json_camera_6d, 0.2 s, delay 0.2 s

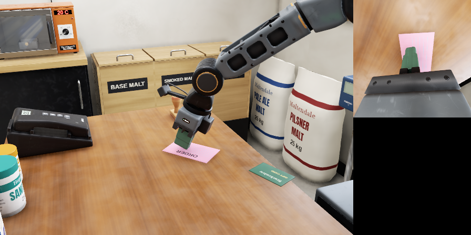R 16 61 869, -30 81 50, 43 -35 83, 0. Camera 419, -2 -92 -39
{"arm": {"position": [0.016, 0.061, 0.869], "rotation": [-0.852, -0.465, 0.240, 0.427, -0.354, 0.832], "gripper": 0.000}}

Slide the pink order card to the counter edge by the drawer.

{"arm": {"position": [0.016, 0.068, 0.872], "rotation": [-0.852, -0.465, 0.239, 0.426, -0.354, 0.832], "gripper": 0.001}}
